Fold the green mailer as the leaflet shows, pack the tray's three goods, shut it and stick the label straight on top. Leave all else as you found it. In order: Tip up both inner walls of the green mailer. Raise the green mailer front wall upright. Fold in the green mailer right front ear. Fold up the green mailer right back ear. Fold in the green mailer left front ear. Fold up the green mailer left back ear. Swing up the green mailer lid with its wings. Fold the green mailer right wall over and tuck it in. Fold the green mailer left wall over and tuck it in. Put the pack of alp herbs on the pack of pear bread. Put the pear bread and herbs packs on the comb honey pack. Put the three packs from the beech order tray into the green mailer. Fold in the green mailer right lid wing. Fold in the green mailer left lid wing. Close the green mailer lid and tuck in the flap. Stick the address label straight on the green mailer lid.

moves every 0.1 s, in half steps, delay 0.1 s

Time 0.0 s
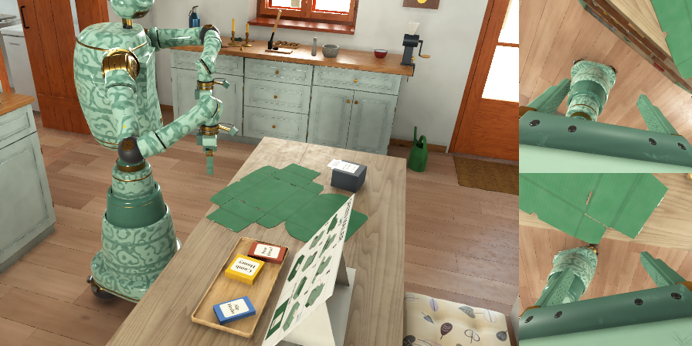C528 R463682603499600500509500400110e402657579 L452668687501600500509500400110e448598758

hold
L498500501
L497500499499498503500
R498498501 L495498498495494504500
L489498496495490507500e500500509
L484498494493484512500e499494507
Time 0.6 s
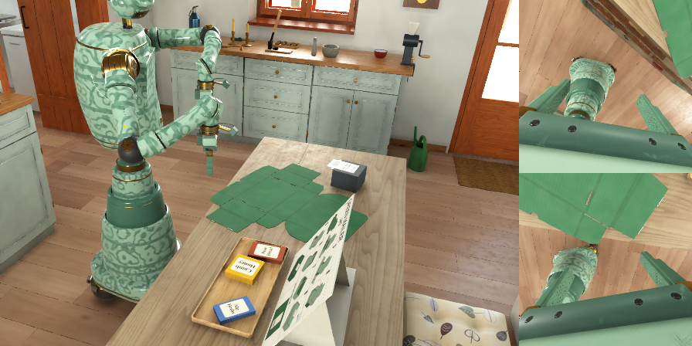C528 R463682603499600500509500400110e402657579 L451668687499600498512499401110e449598758

L480496492492480515500e499494507
L477492489489476519500e499498512
R500500500 L473490486487470524500e499498516
L473486482484466528500e498496519
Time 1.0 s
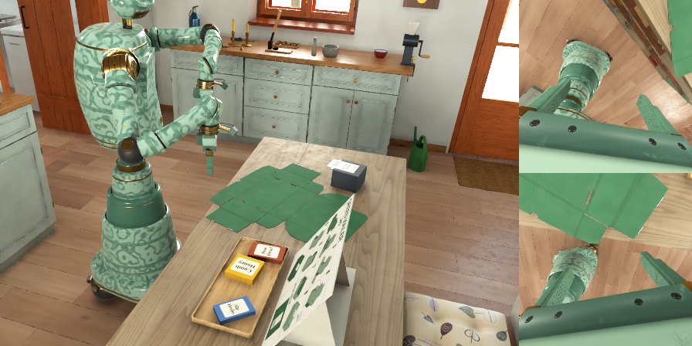C528 R463682603499600500509500400110e402657579 L447667685487599490529494404110e448597760

L473480477484460530500e498498519
L474474475483456535500e497500526
L475468472483450539500e497502526
L480460468483444544500e496500529
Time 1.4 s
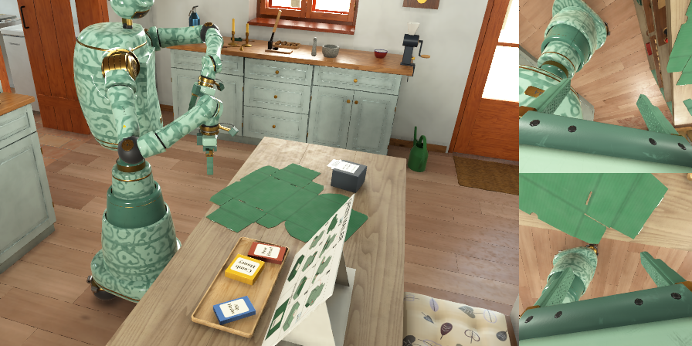C528 R463682603499600500509500400110e402657579 L442663680470591472558494418110e448597764

L488450461483440548500e495500531
L498442459481434553500e494500534
L511436459481430558500e493498532
L526430463484426563500e492502535
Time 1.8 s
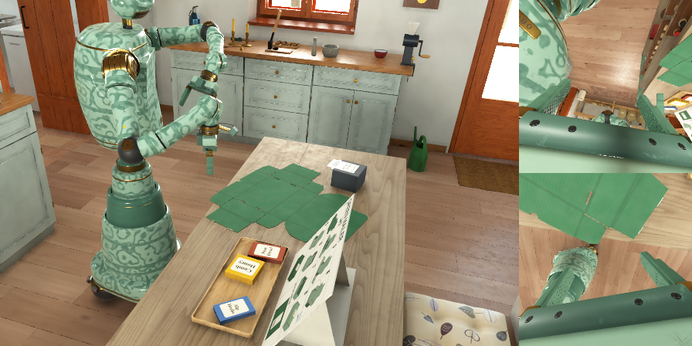C528 R463682603499600500509500400110e402657579 L440652672459573445587513452110e447596770

L543424466484422568500e491504537
L560424473484420572500e490500538
L578424482483418579500e488498539
L595428494483416584500e486498540
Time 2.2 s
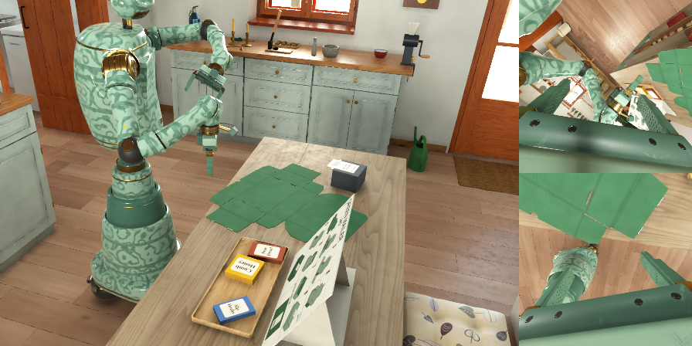C528 R463682603499600500509500400110e402657579 L450636665469546417583556501110e445596777

L609440509482416587500e486502540
L620450527481414589500e486506540
L626464545478414593500e484506541
L628478562477414595500
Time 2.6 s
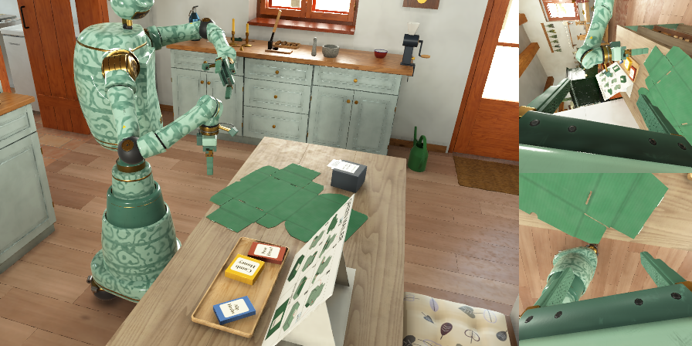C528 R463682603499600500509500400110e402657579 L474624668505524403521595525110e443595784

L623496580476416596500
L620510597474414593500
L618518616475410586500
L613520632478408579500e483494528
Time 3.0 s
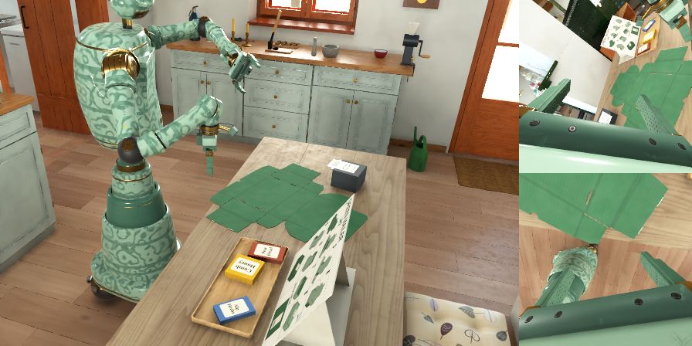C528 R463682603499600500509500400110e402657579 L501624686547526416446584495110e439595792

L592524644482408573500e481492529
L563530649483412570500e482490527
Re501500502 L536536647482414569500e481490525
Re501500502 L507540639484418568500e482488522
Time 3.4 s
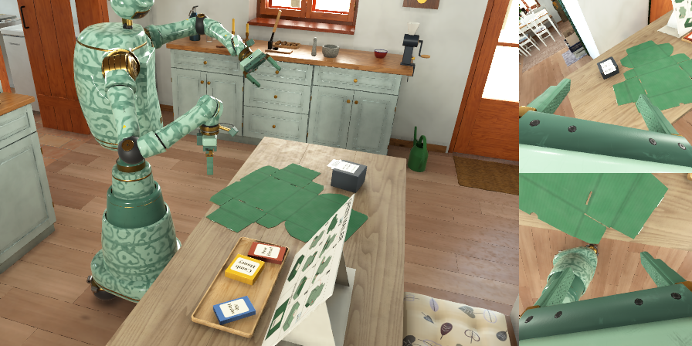C528 R463682603499600500509500400110e402657579 L518629716572549451431542442110e435593799

L482538629486424567500e481488520
L462534614488432563500e482486518
L447524601491438560500e484490517
L440510587495446554500e485488514
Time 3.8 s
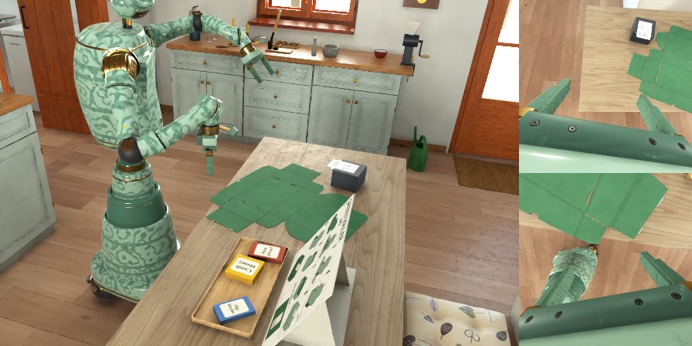C528 R463682603499600500509500400110e402657579 L514637742559578480460506408110e430591804

L439496576499456549500e484482512
L441488566503466543500e488486508
L444480558505472538500e490490507
L446478549503476534500e492492506
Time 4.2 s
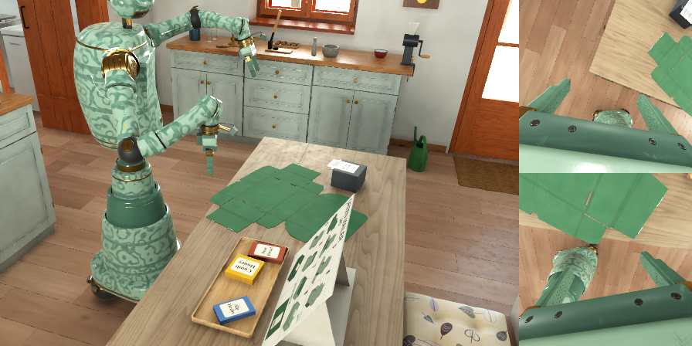C528 R463682603499600500509500400110e402657579 L501637758535594493490496401110e427588807

L448476543504480531500e491486504
L451476537504486527500e491488504
L458474532502490523500e493490503
L465476528503492521500e495494503
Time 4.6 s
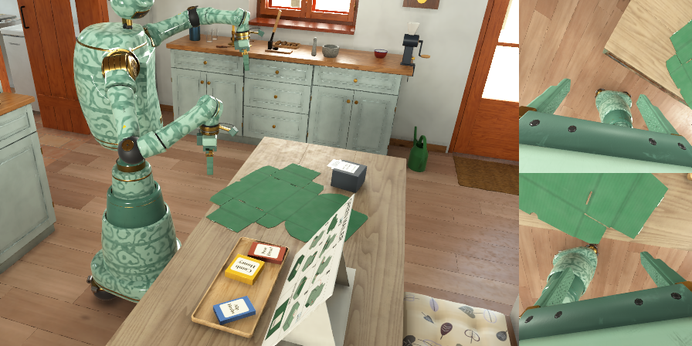C528 R463682603499600500509500400110e402657579 L491632767515599498504497400110e424586809

L469478524502494517500e496494502
L474482519503494514500e495494503
L477484518503496510500e498494501
L484488512502498508500e496496502
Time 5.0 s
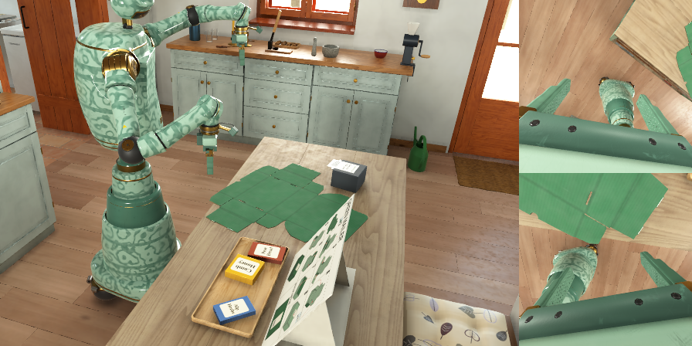C528 R463682603499600500509500400110e402657579 L484628771503600500509499400110e423585810

L488490508e500498500
L495494503500500504500
hold
L498500501500500500500
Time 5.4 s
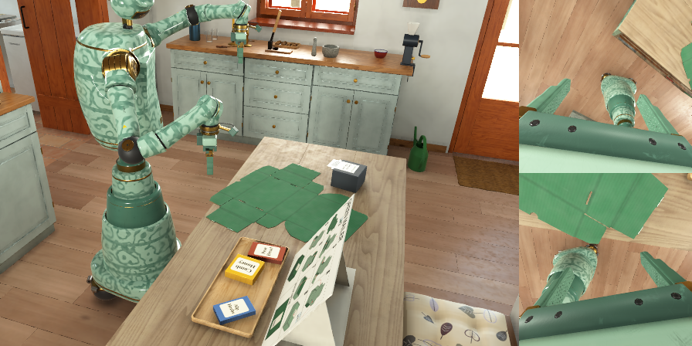C528 R463682603499600500509500400110e402657579 L483626773500600500509500400110e422585810

L498500501
hold
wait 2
R500498500
R504496500499500498500
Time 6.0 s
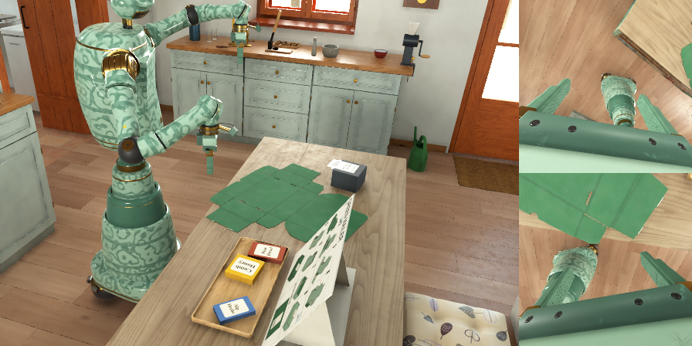C528 R463682603499600500509500400110e402657579 L483626773500600500509500400110e422585810

R512490501497498495500
R519484502493498490500
R528478502491496486500e515490499
R537470502490496480500e520488499
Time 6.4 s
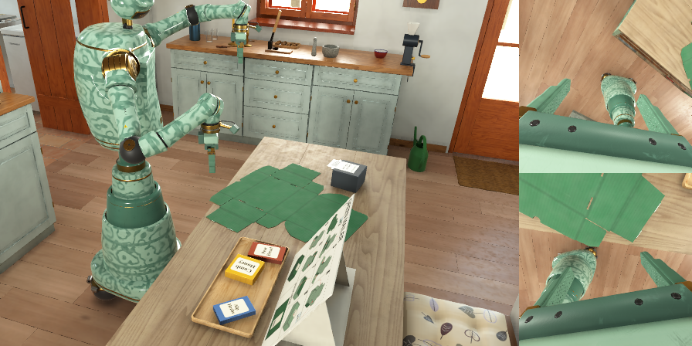C528 R466680603503600498509498400110e404656579 L483626773500600500509500400110e422585810

R544462503489496477500e522488500
R552450506487494473500e530486501
R561438511484494468500e534482501
R564428513484494463500e537478502
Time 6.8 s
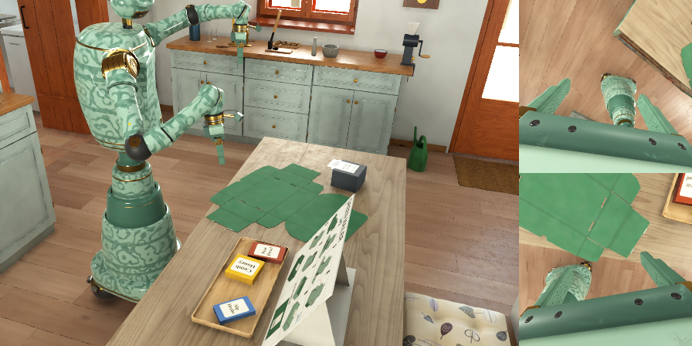C528 R475672603519598490512487402110e409653579 L483626773500600500509500400110e422585810

R566416517484492459500e537476502
R569400522485492452500e538472501
R569386529485490447500e538468501
R567372537485488443500e538462501
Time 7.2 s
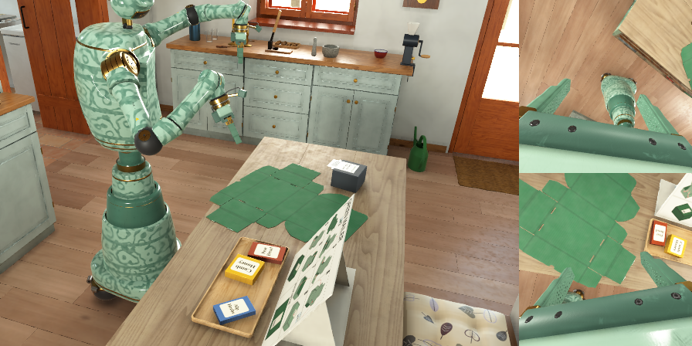C528 R490655607548586480511472405110e418648579 L483626773500600500509500400110e422585810

R559356545486486438500e538458501
R552344553485482436500e538454501
R545330560478476431500e537450502
R540326569468468429500e532450502
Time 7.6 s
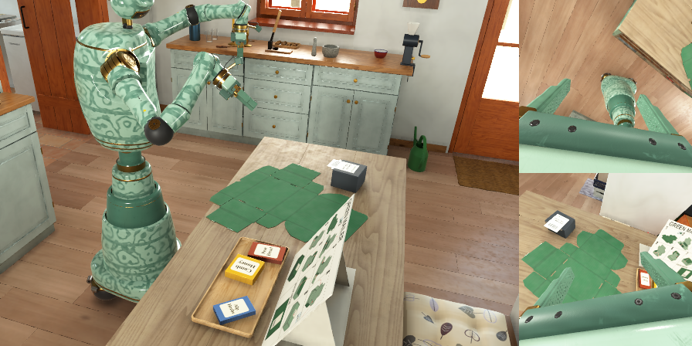C528 R503625616580555478504458410110e427638579 L483626773500600500509500400110e422585810

R531342569453466434500e523458502
R527360569437468439500e520466504
R525386570423474446500e515474504
R524410573411478450500e512482506
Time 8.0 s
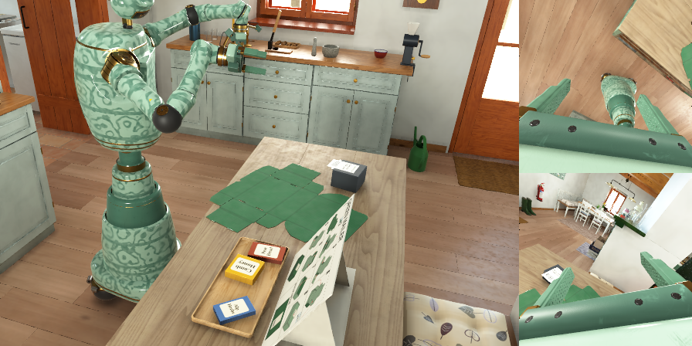C528 R511592630599506489497429430110e433628580 L483626773500600500509500400110e422585810

R522432578400484450500e509488505
R519450584393488450500
R514470593388492448500
R507494601384494445500
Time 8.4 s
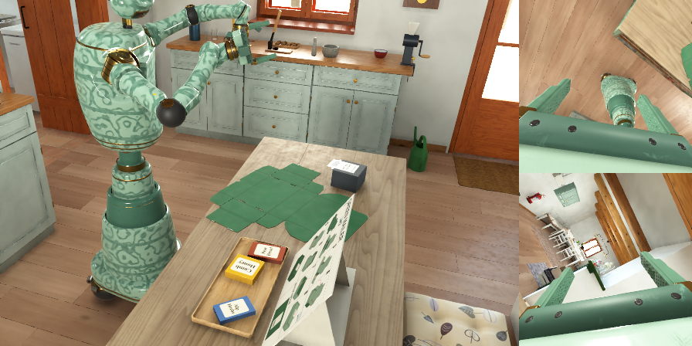C528 R516576647595470511471405491110e436624582 L483626773500600500509500400110e422585810

R499516607383494441500
R491538611382494440500
R486562609383492437500
R482586604384488434500e512490510
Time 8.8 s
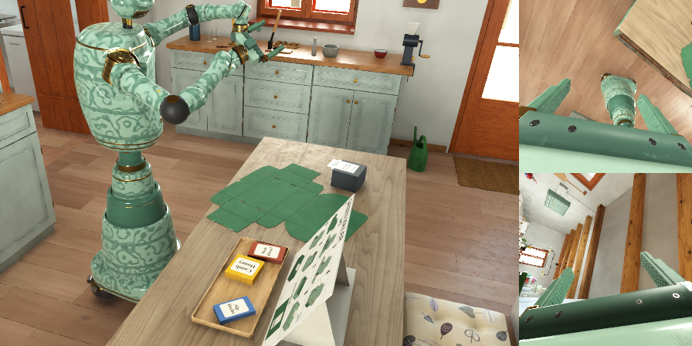C528 R517578669578459547438447558110e438622584 L483626773500600500509500400110e422585810

R476606592388482434500e509494509
R470620577393474434500
R465624557401468439500
R463624538409464444500e509478505
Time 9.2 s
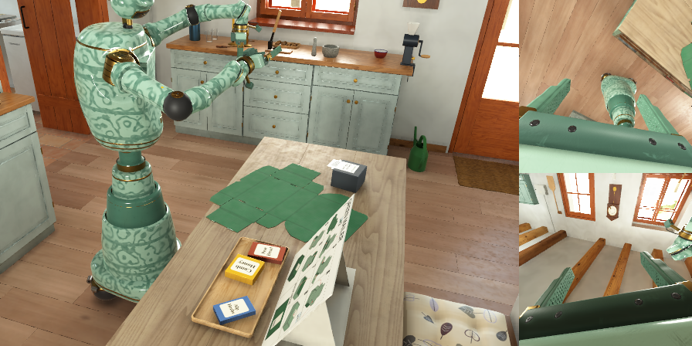C528 R512599689553481582425535556110e441619586 L483626773500600500509500400110e422584810

R460612519415458452500e512466507
R461594501424456461500e510466506
R461578483431456467500e511462508
R464562471437458475500
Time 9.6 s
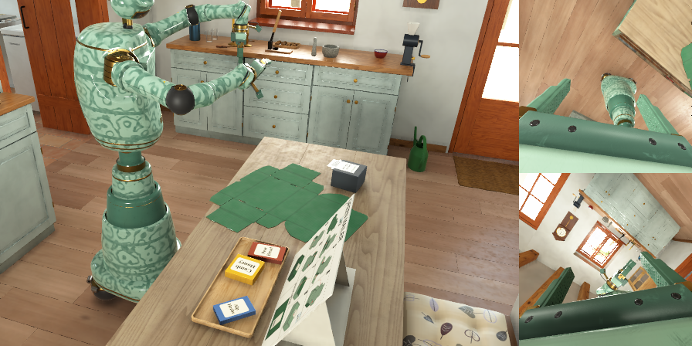C528 R504623694527523594439580498110e443614587 L483626773500600500509500400110e422585810

R465546459442460481500
R469534450445464487500
R477522442448468490500
R480514436450468489500
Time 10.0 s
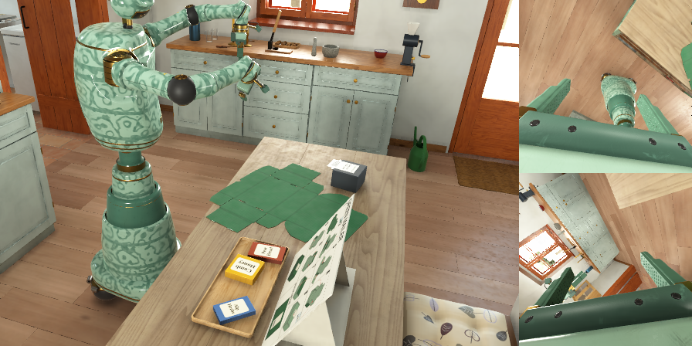C528 R497634686507558581460576449110e444606588 L483626773500600500509500400110e422585810

R484508430451472490500
R487502428454474491500
R492496428456476492500
R496490428458478491500
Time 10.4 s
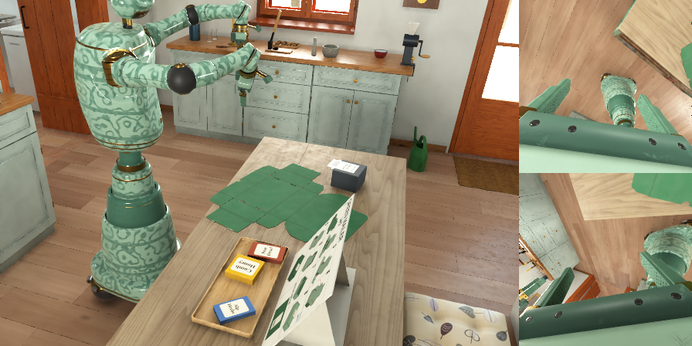C528 R494636671498583556480555419110e444598589 L483626773500600500509500400110e422585810

R499486429461480492500
R501484433464484495500
R503480437466486494500
R503478443471486494500e497482504
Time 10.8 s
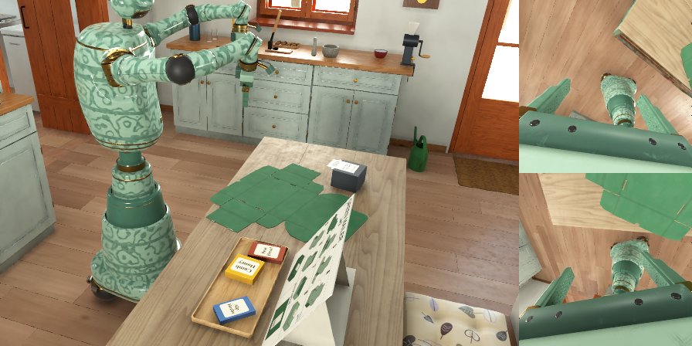C528 R494634656497595530495530405110e443590590 L483626773500600500509500400110e422585810

R502478448473488495500
R502480454476490496500
R502480463480492496500
R501484470486494498500
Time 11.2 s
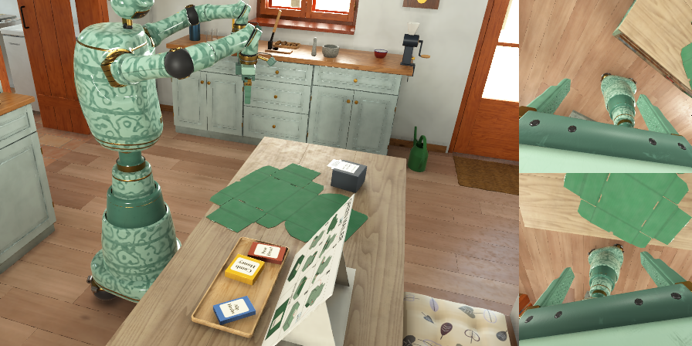C528 R494629644499599510505510401110e442586590 L483626773500600500509500400110e422585810

R502488477488496499500
R501490484490498498500
R500494491
hold
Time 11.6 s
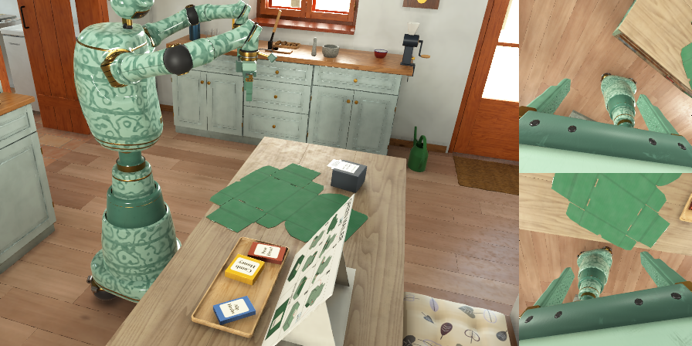C528 R495626639500600501509501400110e442584591 L483626773500600500509500400110e422585810

hold
hold
B501501497
R498498501 B503503489
B506506478
